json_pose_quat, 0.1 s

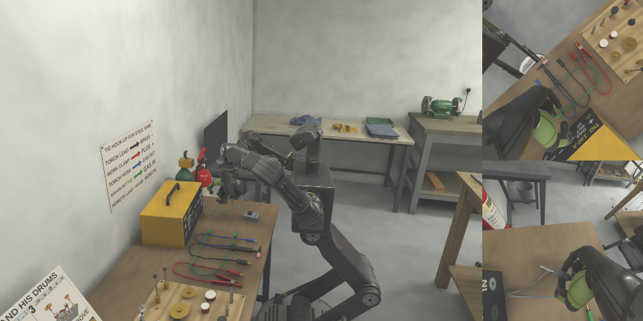R 427 -85 117, 41 5 -91, -66 -67 -34, 2, tips 18 34 106, 19 57 108, 7 45 62, -10 43 56, -22 42 50. L 447 157 258, 71 -2 -70, 69 -21 70, 15, tips 17 -26 106, 17 -68 108, 6 -43 74, -10 -40 66, -21 -39 60. Base. Camera 171 1381 947, 12 -92 -38, -99 -13 1
{"right": {"position": [0.427, -0.085, 0.117], "rotation": [0.109, -0.895, 0.393, -0.182], "gripper": 0.002, "thumb": [0.018, 0.034, 0.106], "index": [0.019, 0.057, 0.108], "middle": [0.007, 0.045, 0.062], "ring": [-0.010, 0.043, 0.056], "little": [-0.022, 0.042, 0.050]}, "left": {"position": [0.447, 0.157, 0.258], "rotation": [0.249, 0.719, 0.579, 0.292], "gripper": 0.015, "thumb": [0.017, -0.026, 0.106], "index": [0.017, -0.068, 0.108], "middle": [0.006, -0.043, 0.074], "ring": [-0.010, -0.040, 0.066], "little": [-0.021, -0.039, 0.060]}, "base": [0.000, 0.000, 0.000]}

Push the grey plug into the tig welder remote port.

{"right": {"position": [0.441, -0.075, 0.105], "rotation": [0.062, -0.950, 0.266, -0.150], "gripper": 0.000, "thumb": [0.019, 0.045, 0.100], "index": [0.021, 0.045, 0.100], "little": [-0.022, 0.042, 0.051]}, "left": {"position": [0.446, 0.167, 0.241], "rotation": [0.189, 0.628, 0.682, 0.323], "index": [0.017, -0.069, 0.108], "middle": [0.006, -0.044, 0.075]}}
